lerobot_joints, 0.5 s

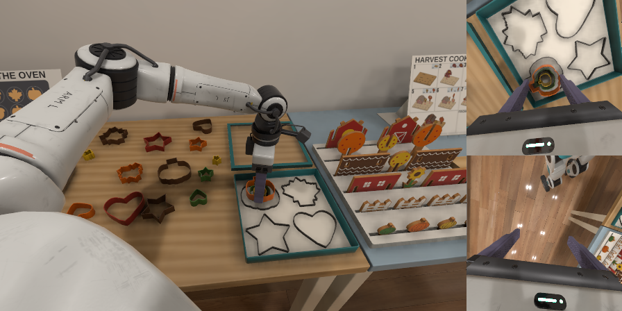R joints 155 78 -118 118 -61 115 -102, 300 -370 324, 0 0 -100, 56 83 0, 128. L joints 95 44 -111 84 -85 73 -22, 524 283 40, 0 0 -100, -87 -50 0, 80. Torso joints 399. Base. Head 40 40. Camera 135 55 528, 58 49 -64, 65 -76 0
{"right_j1.pos": 154.8, "right_j2.pos": 77.7, "right_j3.pos": -117.7, "right_j4.pos": 117.7, "right_j5.pos": -60.8, "right_j6.pos": 115.3, "right_j7.pos": -102.3, "right_grip.pos": 100, "left_j1.pos": 94.6, "left_j2.pos": 44.2, "left_j3.pos": -110.8, "left_j4.pos": 83.6, "left_j5.pos": -84.7, "left_j6.pos": 72.9, "left_j7.pos": -22.1, "left_grip.pos": 63, "t1.pos": 399.0, "forward.pos": 0.0, "left.pos": 0.0, "turn_left.pos": 0.0, "pan.pos": 40.2, "tilt.pos": 40.1}

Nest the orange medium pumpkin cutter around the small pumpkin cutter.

{"right_j1.pos": 154.8, "right_j2.pos": 77.6, "right_j3.pos": -117.8, "right_j4.pos": 117.7, "right_j5.pos": -60.8, "right_j6.pos": 115.2, "right_j7.pos": -102.4, "right_grip.pos": 100, "left_j1.pos": 92.7, "left_j2.pos": 43.8, "left_j3.pos": -111.1, "left_j4.pos": 82.9, "left_j5.pos": -85.6, "left_j6.pos": 71.2, "left_j7.pos": -22.1, "left_grip.pos": 57, "t1.pos": 399.0, "forward.pos": 0.0, "left.pos": 0.0, "turn_left.pos": 0.0, "pan.pos": 40.1, "tilt.pos": 40.1}
